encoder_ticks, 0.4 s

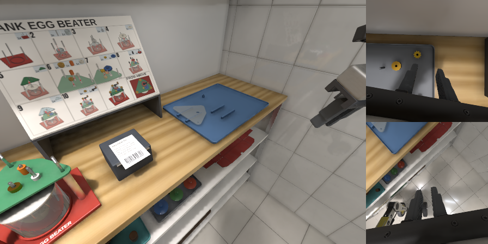R joints 109 77 -79 125 -82 96 39, 376 -298 228, 34 6 -94, 18 -98 0, 18. L joints 91 97 -89 88 -97 71 19, 382 624 101, 34 18 -93, 47 -88 0, 38. Torso joints 380. Base. Camera 127 -2 417, 80 -2 -60, -2 -100 0
3285,2929,1150,3470,1116,3139,2488,18,3087,3155,1035,3046,940,2856,2268,38,380,0,0,2048

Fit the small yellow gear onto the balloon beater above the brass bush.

3285,2929,1150,3470,1116,3139,2488,18,3034,3092,1001,2937,888,2758,2406,38,380,0,0,2048
